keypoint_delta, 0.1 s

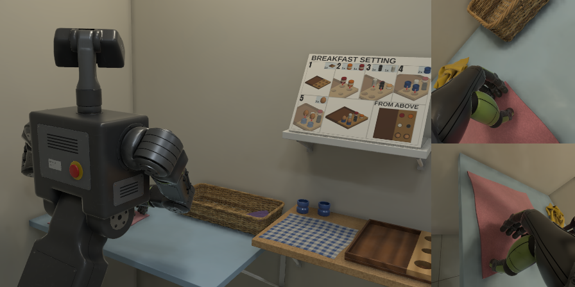R -431 676 1469, -6 99 9, -41 -11 91, 57, tips 15 11 124, 21 82 126, 4 83 125, -13 83 122, -28 85 109. L -303 679 1628, -6 100 -8, -69 -10 -72, 30, tips 15 -25 124, 21 -69 125, 4 -69 125, -13 -70 122, -27 -72 109. Base. Camera 707, 1 23 97, 100 -2 0

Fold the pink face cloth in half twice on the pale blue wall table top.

R500501500499500503503501495t500500500m500500499r500500500l500500500 L500501501504501502498500496t500500500i500500500m500499500r500500500l500500500 B500500500
